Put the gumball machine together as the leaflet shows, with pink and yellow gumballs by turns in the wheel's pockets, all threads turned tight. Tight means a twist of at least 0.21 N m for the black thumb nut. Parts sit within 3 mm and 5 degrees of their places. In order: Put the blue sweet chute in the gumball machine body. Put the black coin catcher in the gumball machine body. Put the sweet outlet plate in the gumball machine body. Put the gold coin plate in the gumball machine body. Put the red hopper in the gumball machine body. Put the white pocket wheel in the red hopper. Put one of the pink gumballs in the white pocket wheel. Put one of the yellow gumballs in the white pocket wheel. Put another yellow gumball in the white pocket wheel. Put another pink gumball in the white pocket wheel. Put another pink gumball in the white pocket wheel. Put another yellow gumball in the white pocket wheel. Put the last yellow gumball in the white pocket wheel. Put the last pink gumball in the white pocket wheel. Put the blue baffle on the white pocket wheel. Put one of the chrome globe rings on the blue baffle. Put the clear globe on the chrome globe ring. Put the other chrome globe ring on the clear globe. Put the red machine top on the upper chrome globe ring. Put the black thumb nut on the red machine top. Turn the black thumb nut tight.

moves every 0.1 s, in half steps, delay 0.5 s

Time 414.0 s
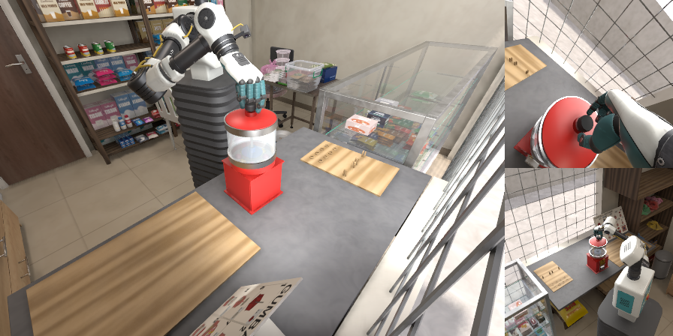C538 R497564400500600497577498436024t515520624i515574625m506544574r490540566l478539559e413559439

R504496502500460500500
R504496502500464500500
R502496502500470502500
R502496502500482500500
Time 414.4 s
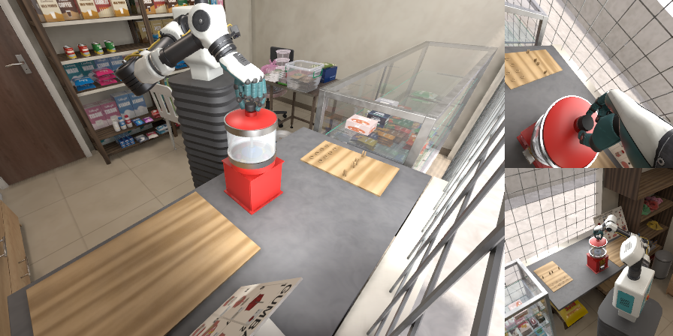C538 R497564400500600497591499458019t515523624i516570625m506544574r490540566l478539559e407551438

hold
hold
hold
hold
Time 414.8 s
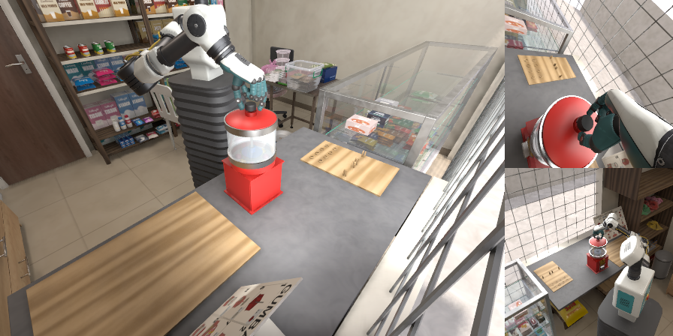C538 R497564400501600497599499483022t515521624i515572626m506544574r490540567l478539559e409551438

Rt500505500i500495500
hold
Ri500494500
Rt500499500i500494500
Ri500494500
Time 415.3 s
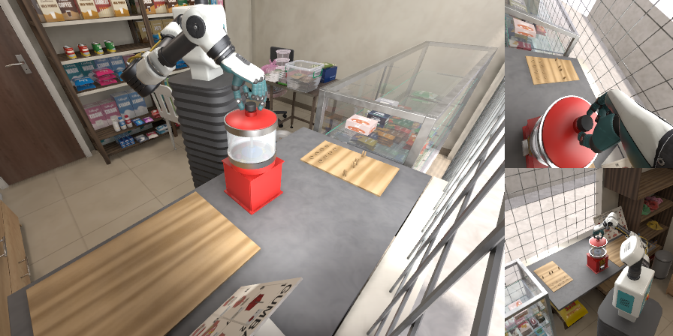C538 R497564400501600497599499488022t515521624i515572626m506544574r490540567l478539559e411552438

Rt500505499i500494498r500500499
Rt501518496i502483494m500500497r500500497l500500498
Rt503529491i505474489
Rt503531489i505472488m500500497r500500497l501501497
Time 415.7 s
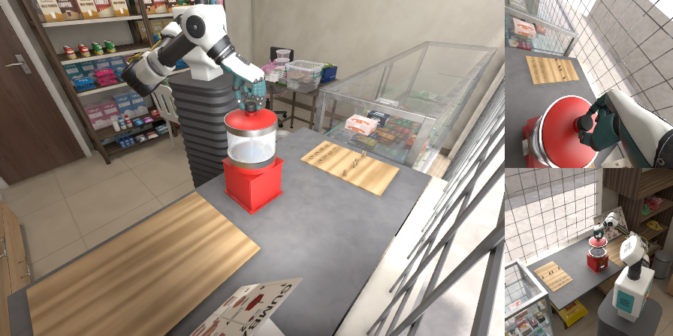C538 R497564400501600497599499488016t515524624i515567626m506544574r490540567l478539559e411552438

R500496504500508500500t503531489i504471487m500500497r500500497
R502496506500514500500m500500497r500500497l501501498
R502496506500520500500m500500497r500500497l500500498
R502496504500520500500m500500497r500500497l500500498
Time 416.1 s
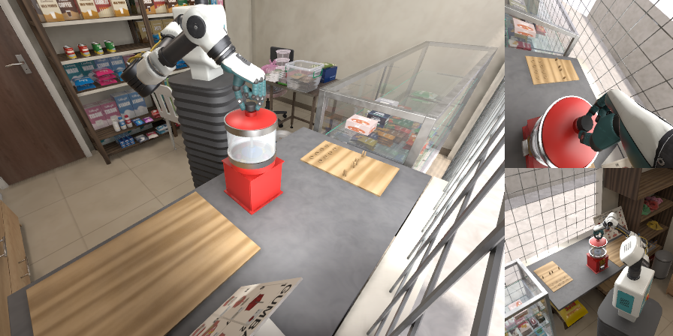C538 R497564400501600497599499488014t515525624i516564625m506544572r490540564l478539558e411552438

R500496502500520500500
R500496502500520500500t507530489m500500497r500501497l500501498
R500496502498520500500
R500496502498522500500t509530489m500500497l500501498
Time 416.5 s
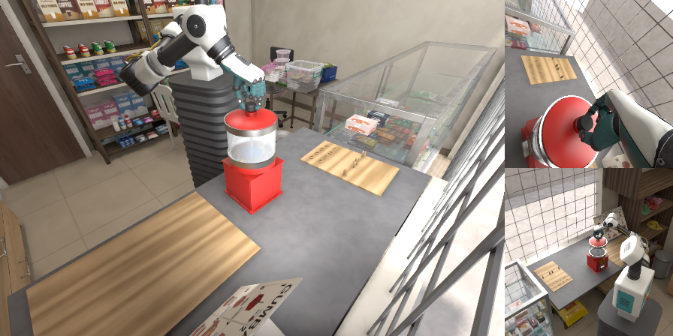C538 R497564400501600497598499482013t514526624i516564625m506544569r490540561l479541555e410551438

R500496502500522500500
R500496500500522498500t512530489i504472488m500501498r500501499
R500496500500522498500
R498496500500520500500
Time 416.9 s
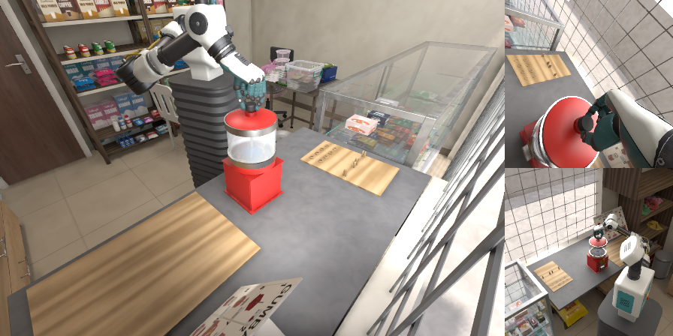C538 R497564400500600497595499469013t511526624i517564625m506544566r490541558l478541553e408550438

R500496500500516500500t514531489r499501499
R500496502500500500500
R500496502t515531488
hold
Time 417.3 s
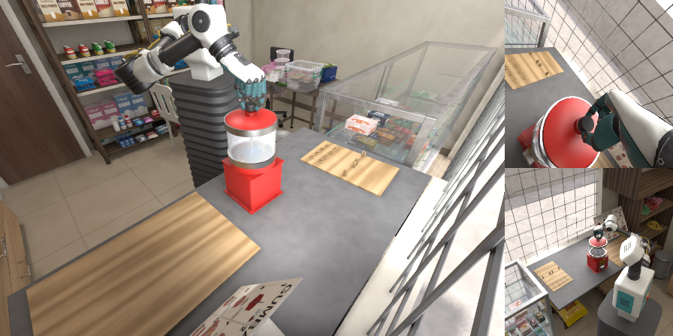C538 R497564401501600497590498456013t509526624i515564625m506545563r490542557l478542551e407550438

hold
Rt515531488i505473489r500501500
Rt514529490i504476490
Rt507513497i502489497
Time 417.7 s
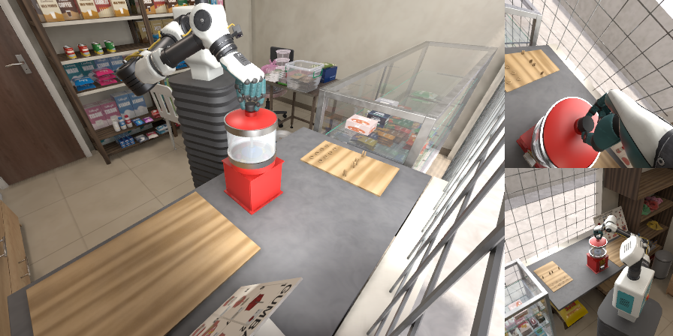C538 R497564401501600498587498452013t509526624i515564625m506545563r490542556l478542551e407551438

Rt500499500i500501500r500499500
Rt500497500i500502500
Rt500496500i499504500
Rt503492500i500508500m500499504r500499502l500499501
Rt504494500i500509500m500498507r500499504l500500503
Rt504497501i500505500m500498507l500499503
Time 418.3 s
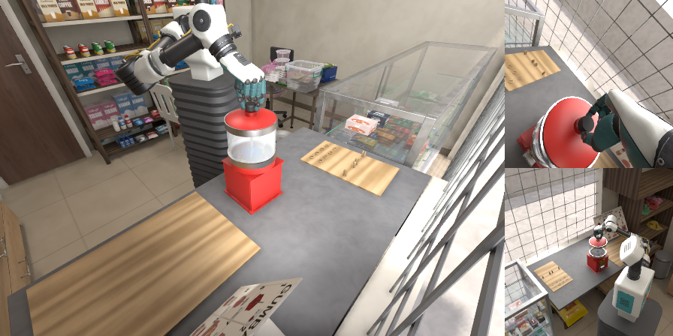C538 R497564401501600498588498452014t510526624i515564625m506545563r490543556l478542551e407551438

Rt503501501m500500506r500499506l501497504
Rm500501505l501498505
Rr500500504
Rr500500502
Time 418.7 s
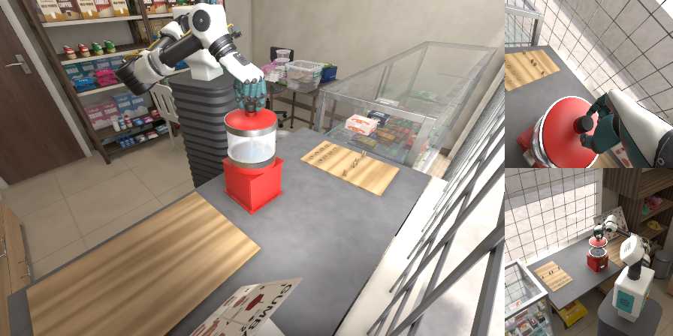C538 R497564400501600497587498452025t512518624i515573625m506544566r490541558l478541552e407551438

Rr500500502l500500501
Rl500500501
R502488502
R502464502
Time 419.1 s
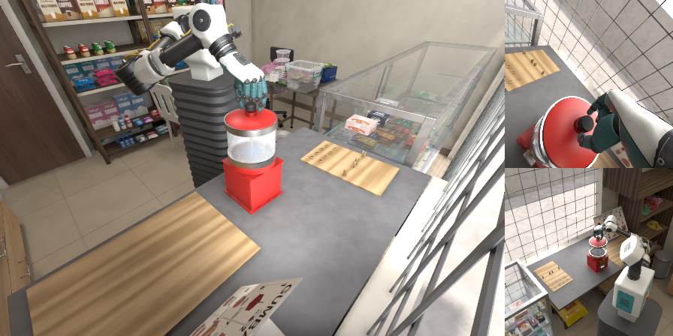C538 R497564400501600497587498451025t514519625i515575625m506543573r490540564l479539558e407551438

R502440504500498500500
R503430514500490500500
R504434528500480500500
R504444550500470502500
R503452568500464502500
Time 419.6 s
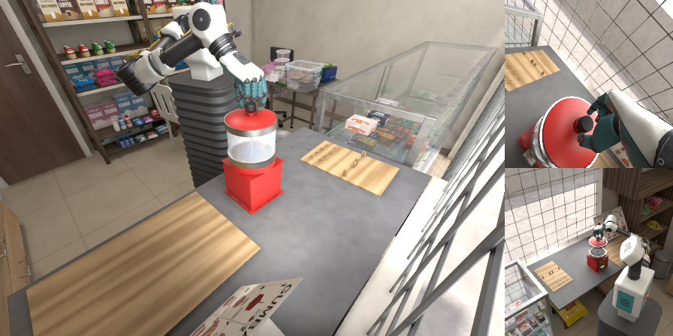C538 R497561400501600497587498451025t514519625i515575625m506544574r490540566l478539559e409552438

R502458578500462502500
R500460580500460502500
R502460580502460500500
R502460580502460500500
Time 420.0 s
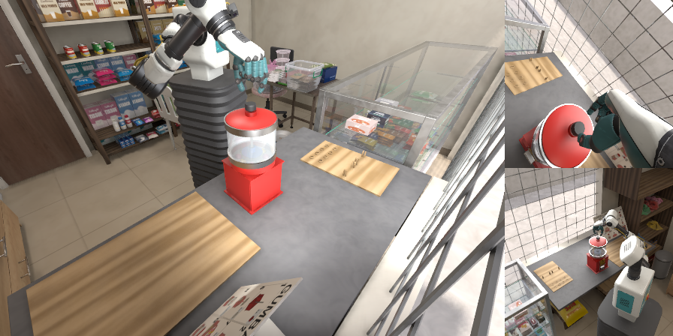C538 R497550404502600498591498459025t514519625i515575625m506544574r490540566l478539559e416554437

R500462580502460500500
R498464576500462500500
R499468566500468498500
R498474550502476498500
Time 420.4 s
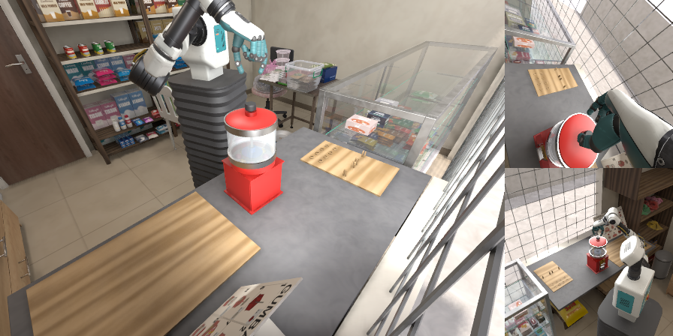C538 R497543418501600497599499485025t515519625i515575625m506544574r490540566l478539559e418551436

R500484530502486500500
hold
hold
hold
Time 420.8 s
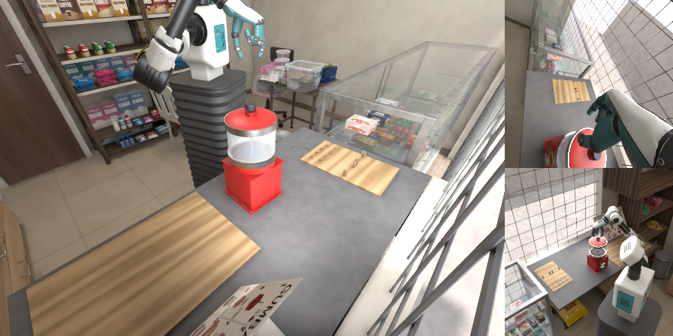C538 R497536433502600498599499511025t515519625i515575625m506544574r490540566l478539559e422549435

hold
hold
hold
hold
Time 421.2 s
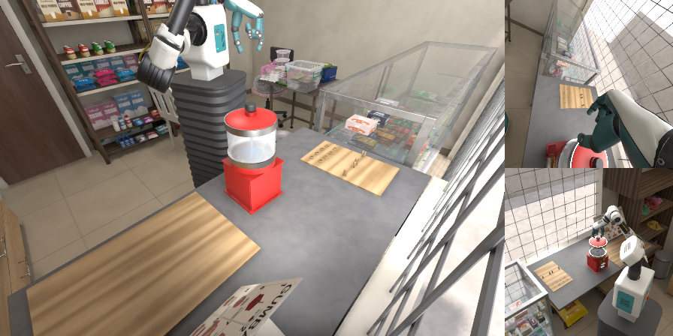C538 R497534438502600498598498519025t515519625i515575625m506544574r490540566l478539559e425548435

hold
hold
hold
hold
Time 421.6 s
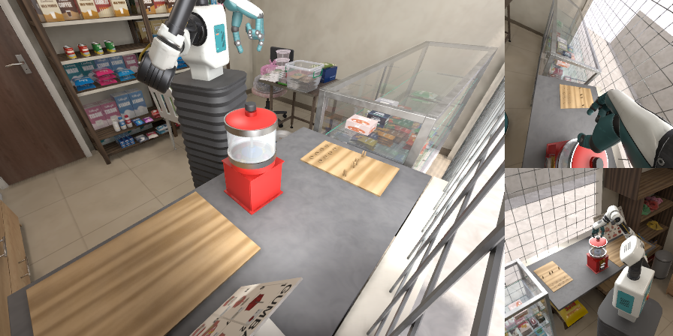C538 R497534438502600499598498519025t515519625i515575625m506544574r490540566l478539559e425548435

hold
hold
hold
hold
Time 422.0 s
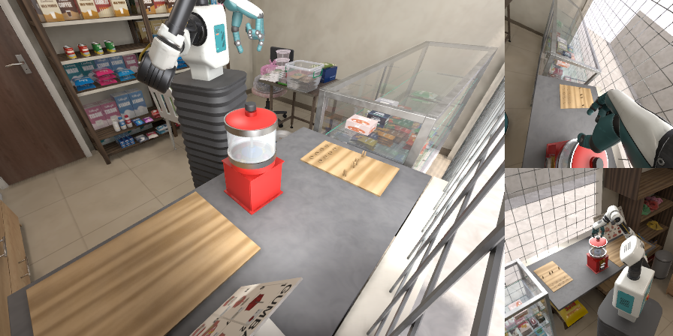C538 R497534438502600499598498519025t515519625i515575625m506544574r490540566l478539559e425548435

done
